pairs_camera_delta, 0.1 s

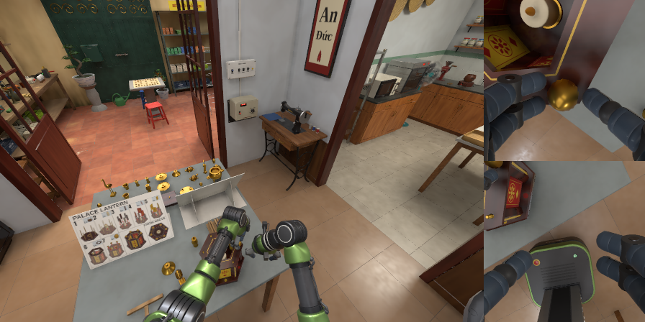R 80 370 737, 0 67 74, 100 -1 1, 53, tips 0 -36 145, 12 35 146, -12 34 146. L -14 386 897, -9 87 48, 51 -37 77, 30, tips 0 24 145, 12 -23 146, -12 -23 147. Base. Head -6 38. Camera 1841, 0 -79 -62

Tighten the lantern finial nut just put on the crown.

R: position x=+0 y=+0 z=+0 rotation rx=+0.0 ry=+0.0 rz=-0.1 grip=+1 index index_x=+0 index_y=+0 index_z=+0 middle middle_x=+0 middle_y=+0 middle_z=+0 | L: position x=-1 y=+1 z=+0 rotation rx=-0.1 ry=+0.0 rz=+0.0 thumb thumb_x=+0 thumb_y=+0 thumb_z=+0 index index_x=+0 index_y=+1 index_z=+1 middle middle_x=+0 middle_y=+0 middle_z=+0 | base forward=+0 left=+0 turn_left=+0.0
